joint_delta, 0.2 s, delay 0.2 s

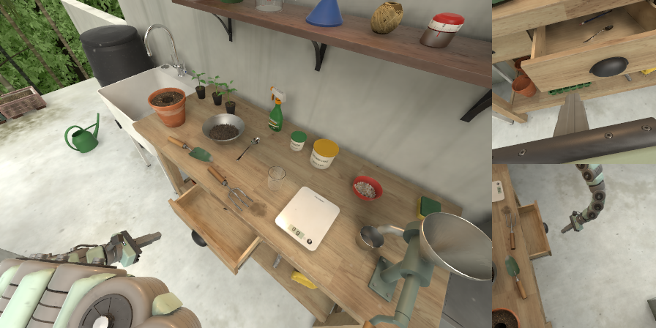R joints -46 34 -32 -14 -31 -24 -38, 383 468 111, 73 -20 -66, -26 -97 0, 0. Torso joints 277. Base. Camera 289 34 880, 58 29 -77, 45 -90 0

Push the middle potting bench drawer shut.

R588456533518311501500501 T496
